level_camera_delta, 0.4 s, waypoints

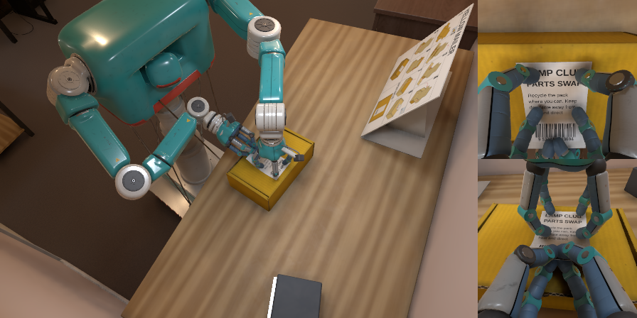R -49 837 572, 78 35 -51, -59 67 -44, 0, tips 0 -6 122, 6 0 123, 0 6 122, -6 0 122. L 4 843 524, 0 100 0, 10 0 -99, 54, tips 0 34 123, 34 0 123, 0 -33 122, -33 0 122. Base. Camera 939, -10 83 54, 99 12 0

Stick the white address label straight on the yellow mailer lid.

R500498500499500499501t500498500i502500500m500502500r498500500 L500506500500500499501t500500500i500500500m500499501r498500501 B500500500
